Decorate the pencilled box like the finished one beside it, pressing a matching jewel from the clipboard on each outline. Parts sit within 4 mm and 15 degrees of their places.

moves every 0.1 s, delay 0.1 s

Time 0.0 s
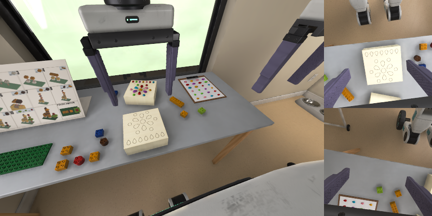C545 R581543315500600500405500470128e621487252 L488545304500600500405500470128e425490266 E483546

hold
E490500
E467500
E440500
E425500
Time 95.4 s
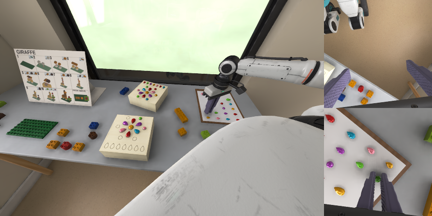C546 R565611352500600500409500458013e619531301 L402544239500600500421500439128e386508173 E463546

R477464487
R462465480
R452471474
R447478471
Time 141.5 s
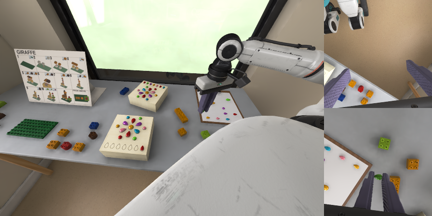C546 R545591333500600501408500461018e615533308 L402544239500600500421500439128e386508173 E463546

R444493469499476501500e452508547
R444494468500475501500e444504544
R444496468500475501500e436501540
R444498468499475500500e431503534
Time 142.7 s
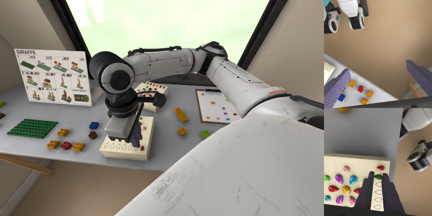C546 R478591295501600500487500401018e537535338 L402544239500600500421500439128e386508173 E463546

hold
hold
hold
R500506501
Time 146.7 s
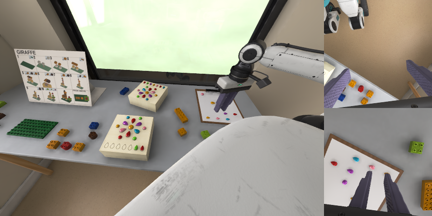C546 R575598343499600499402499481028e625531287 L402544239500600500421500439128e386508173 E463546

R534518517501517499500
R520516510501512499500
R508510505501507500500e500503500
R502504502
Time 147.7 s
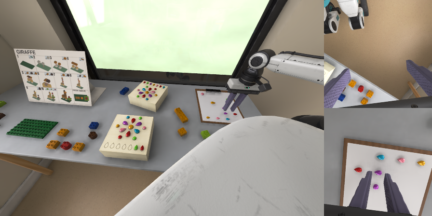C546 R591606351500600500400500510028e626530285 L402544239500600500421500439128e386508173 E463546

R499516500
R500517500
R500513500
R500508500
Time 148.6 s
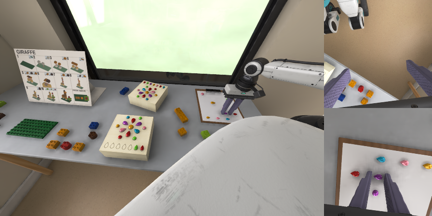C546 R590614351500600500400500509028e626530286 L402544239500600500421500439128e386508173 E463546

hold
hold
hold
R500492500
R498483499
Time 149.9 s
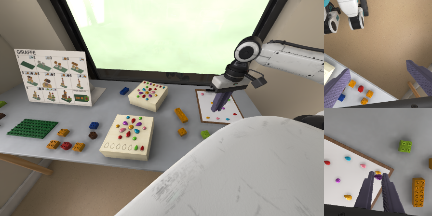C546 R562593337500600501403501474018e623532294 L402544239500600500421500439128e386508173 E463546

R441491474499478501500
R442492473499478501500
R441494473499478500500
R441495473499478500500
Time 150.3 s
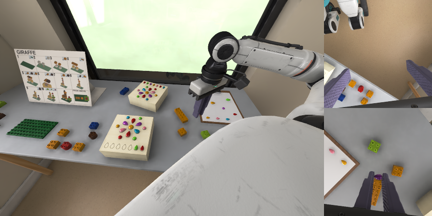C546 R537589325500600500417501444018e610534314 L402544239500600500421500439128e386508173 E463546

R441497473500478501500e436501545
R441498473500478501500e431498537
R441499473499478501500e427499530
R441500473499478501500e426500520
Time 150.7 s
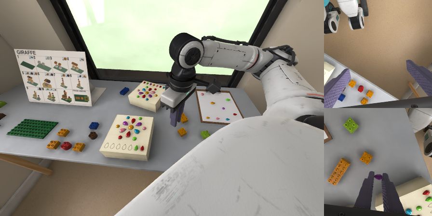C546 R511588313501600501440501420018e581535334 L402544239500600500421500439128e386508173 E463546

R441502473500477501500e426500512
R442504473500478501500
R445507476500480501500
R452510479499482501500
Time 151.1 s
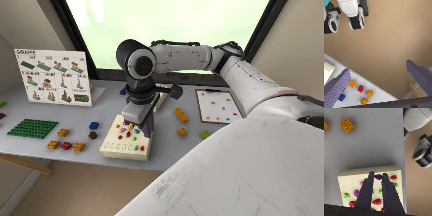C546 R486588301501600500470501405018e548535340 L402544239500600500421500439128e386508173 E463546

R467512485499487501500
R482512492500492502500
R493507498500496502500
R498502500
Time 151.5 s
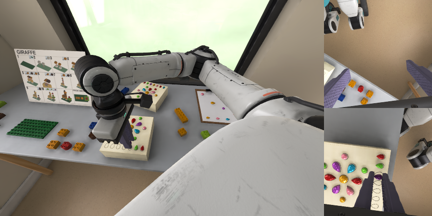C546 R471593294501600500490500400018e531538337 L402544239500600500421500439128e386508173 E463546

hold
hold
R500507500
R500514500
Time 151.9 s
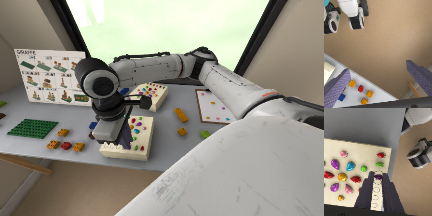C546 R470593294500600500491500400018e531538337 L402544239500600500421500439128e386508173 E463546

R500514500
R500510501
R500508501
R500506500
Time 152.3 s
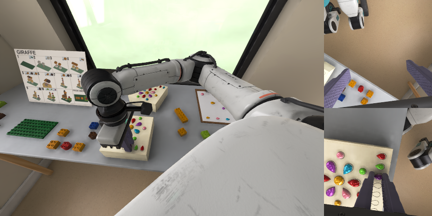C546 R470599294500600500491500400018e532541337 L402544239500600500421500439128e386508173 E463546

hold
hold
R501503500500500499510
R501503500500500499507
hold
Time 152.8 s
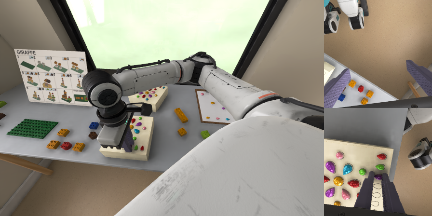C546 R470599295500600500491500400018e532541337 L402544239500600500421500439128e386508173 E463546

hold
R500498499
R500490500
R508480504
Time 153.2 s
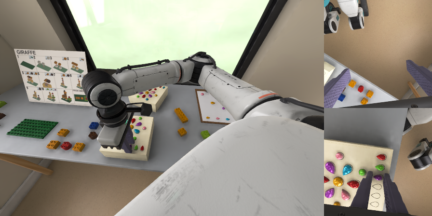C546 R471599294500600500491500400025e532541337 L402544239500600500421500439128e386508173 E463546

R522473511
R537476519500503500500
R549485526500508500503e560492507
R556493529500515500500e571494502
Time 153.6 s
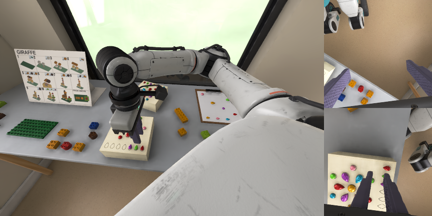C546 R482589300500600500488500401025e541537339 L402544239500600500421500439128e386508173 E463546

R558498529500523500500
R558503529500529499500
R558505529499532499500
R558507530499533499500
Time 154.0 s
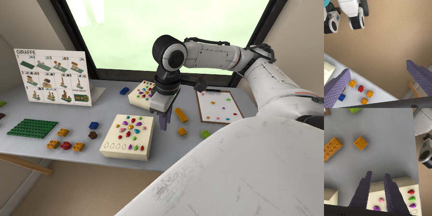C546 R507588313499600500453500412028e574536337 L402544239500600500421500439128e386508173 E463546

R557509530500532499500
R557510529500532499500
R557512529500533499500
R557514529501533499500
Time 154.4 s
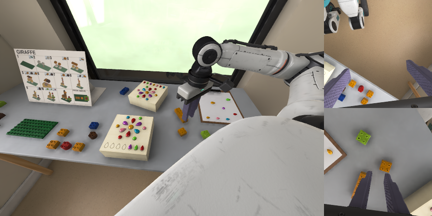C546 R532592326499600499417499444028e603535320 L402544239500600500421500439128e386508173 E463546

R556516529501532499500
R553518527500531499500e524494464
R547521525500528499500e518497471
R535520519501523500500
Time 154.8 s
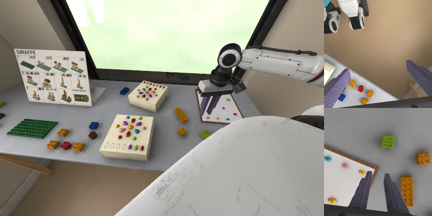C546 R556600339500600499401500489028e619532302 L402544239500600500421500439128e386508173 E463546

R521517511501516500500
R509512504500508499500
R503506501500503499500
hold
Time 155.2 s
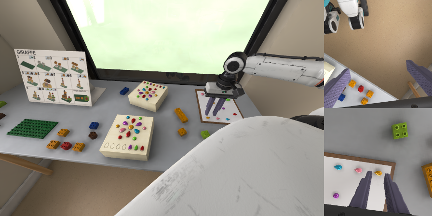C546 R564607343500600499400500510028e622531296 L402544239500600500421500439128e386508173 E463546

hold
hold
R499508500
R499516500
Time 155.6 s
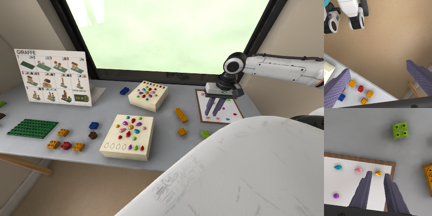C546 R564607343500600500400500510028e622531296 L402544239500600500421500439128e386508173 E463546

R500517500
R501513500
R500508500
hold
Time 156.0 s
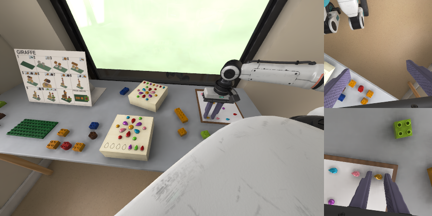C546 R564614343500600500400500510028e621531297 L402544239500600500421500439128e386508173 E463546

hold
R500500500501500500472
hold
R500500500500500500500
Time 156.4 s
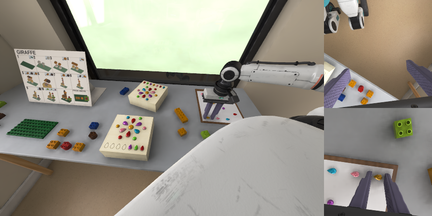C546 R564614343500600500400500510028e621531297 L402544239500600500421500439128e386508173 E463546

hold
hold
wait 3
R500493500
R499485499500499500500
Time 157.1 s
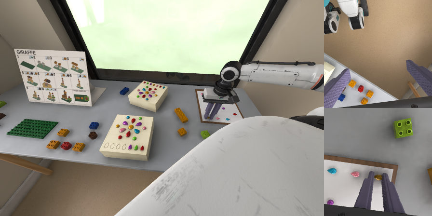C546 R564614343500600500400500510018e621531297 L402544239500600500421500439128e386508173 E463546

R491474495500496500500
R479466490500491500500
R465466484500485500500
R455471479499480500500
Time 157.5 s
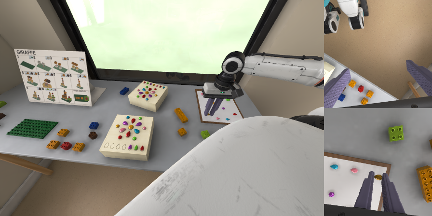C546 R559603341500600501400500503018e621531298 L402544239500600500421500439128e386508173 E463546

R449477476499477500500
R447482474499476500500
R446486474500475500500
R446489474500475500500
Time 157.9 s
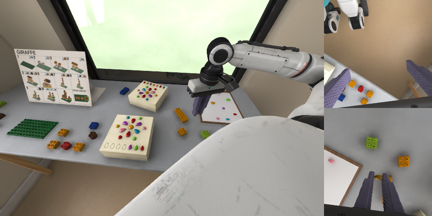C546 R538593331500600500405500470018e611534313 L402544239500600500421500439128e386508173 E463546

R445491474499476500500e446502542 Le500501500
R445493474499476501500
R445494474500475501500
R444496473500475501500
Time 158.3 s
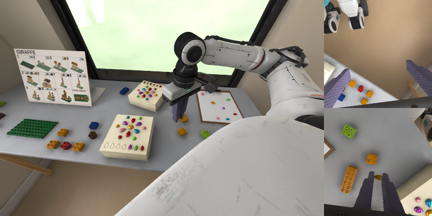C546 R514588319501600500422501437018e586535332 L402544239500600500421500439128e386508173 E463546

R444498474499475501500
R444499474499475501500
R444501473500475501500e432497503
R445504473500476501500
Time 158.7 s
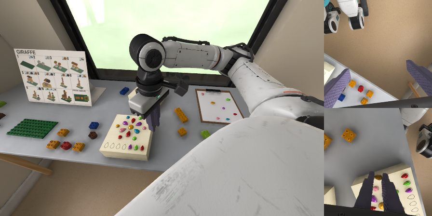C546 R490587307501600500451500413018e556536340 L402544239500600500421500439128e386508173 E463546

R449508476500478501500
R457511480500480501500
R471512487500485501500
R485511493500491501500
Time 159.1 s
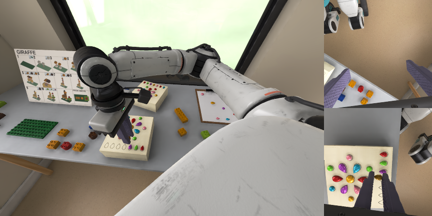C546 R469590297501600500483500401018e530536337 L402544239500600500421500439128e386508173 E463546

R494507498500496501500
hold
hold
hold
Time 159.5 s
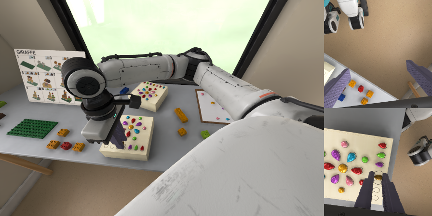C546 R465593295500600500492500400018e526538335 L402544239500600500421500439128e386508173 E463546

R500507500
R500513500
R501514500
R500510500
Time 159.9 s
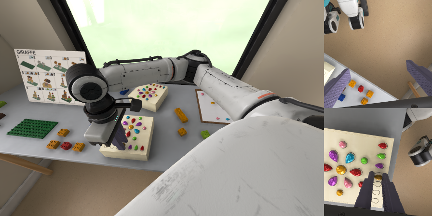C546 R465597295500600500491500400018e526540335 L402544239500600500421500439128e386508173 E463546

R500508500
R500506500
hold
hold
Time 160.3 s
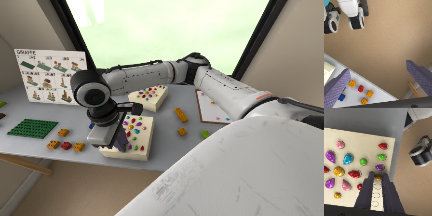C546 R465599295500600500491500400018e527541335 L402544239500600500421500439128e386508173 E463546

R500503500500500500510
R500503500500500500507
hold
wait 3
R500497501
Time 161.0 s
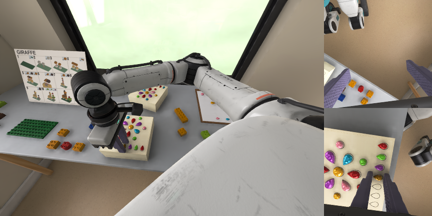C546 R465600295500600500491500400025e527542335 L402544239500600500421500439128e386508173 E463546

R500490501
R508481504500502500503
R524474509500506500500
R540476517500512500500
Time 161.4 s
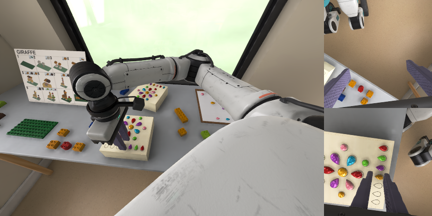C546 R467594296500600500489500401025e528540336 L402544239500600500421500439128e386508173 E463546

R553484522500518500500e559490511
R559493524500522500500
R561498524500524500500
R561501524499525499500
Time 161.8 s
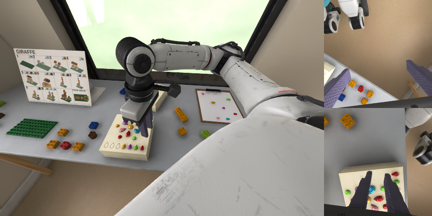C546 R490587306499600501462500407028e552535340 L402543239500600500421500439128e386508173 E463546

R561503525499525499500
R561505525500525499500
R561506524500525499500
R561508525500525499500
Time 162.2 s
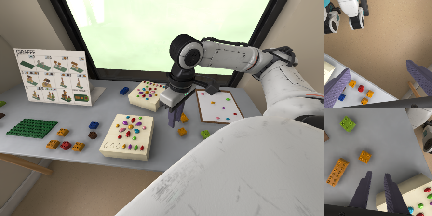C546 R517589317499600500431499428028e586536332 L402543239500600500421500439128e386508173 E463546

R561509525500525499500
R560510524500524499500
R560511525500524499500
R560513525500525499500
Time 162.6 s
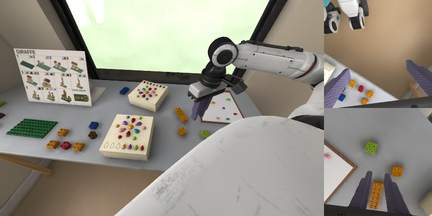C546 R543593327499600500409499458028e613534310 L402543239500600500421500439128e386508173 E463546

R559515524500525499500e523493456
R556517523500524499500e517496463
R550519521501522500500e510495472
R539520516501517499500e506496482
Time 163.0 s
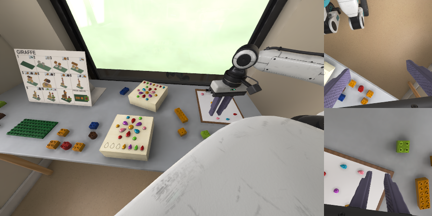C546 R568600338499600499400499494028e624530291 L402544239500600500421500439128e386508173 E463546

R523517509501511499500
R510511505501507499500
hold
R500501500500500500500
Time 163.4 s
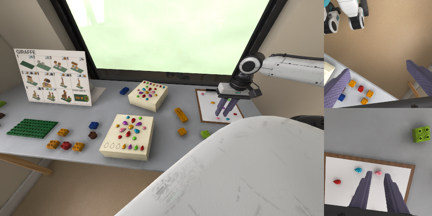C546 R577606342500600500401500510028e626529285 L402544239500600500421500439128e386508173 E463546

hold
hold
R500509500
R500517500
R500517500
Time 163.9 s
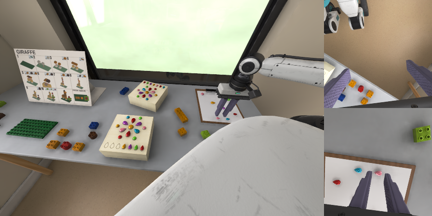C546 R577608342500600500400500509028e626529286 L402544239500600500421500439128e386508173 E463546

R499513500
R499508500
hold
hold
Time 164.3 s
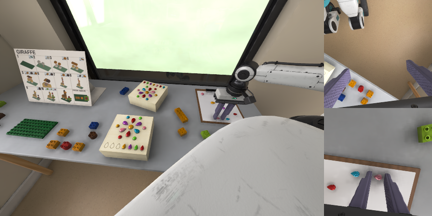C546 R577614342500600500400500509028e625529287 L402544239500600500421500439128e386508173 E463546

R500500500500500500472
hold
hold
hold
hold
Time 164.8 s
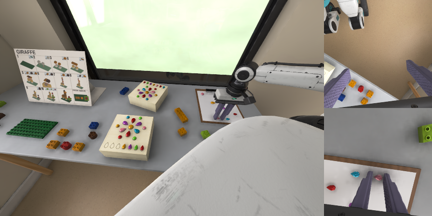C546 R577614342500600500400500509019e625529287 L402544239500600500421500439128e386508173 E463546

hold
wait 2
R500493500
R498484499
R489473495500496500500
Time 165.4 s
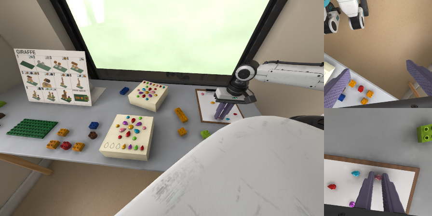C546 R576612341500600500400500509018e625529287 L402544239500600500421500439128e386508173 E463546

R477466491500492500500
R462468486500487500500e494506517
R451473482499482500500e489510530
R446479479499479500500
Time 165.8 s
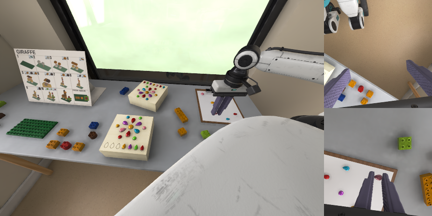C546 R564598337500600501400500494018e625529289 L402543239500600500421500439128e386507173 E463546

R444483479499478500500
R443487478499478500500
R442489478500478501500
R442491477500478501500
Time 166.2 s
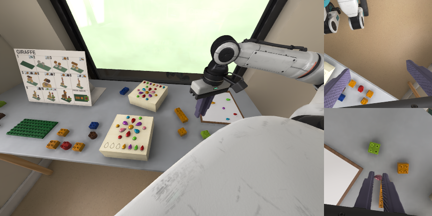C546 R540591327501600500408501462018e614533309 L402544239500600500421500439128e386508173 E463546

R443492478499478500500e445504549 Le500499500
R442494478499478500500
R441495478500478501500
R441497477500478501500
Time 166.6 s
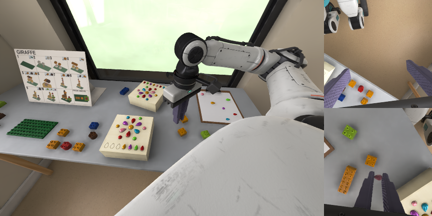C546 R514588317501600500425501434018e590536330 L402544239500600500421500439128e386508173 E463546

R442497477500478501500
R441499477500478501500e430498513
R441501477499478501500e434492506
R441502478499478501500e437487499 Le500500499
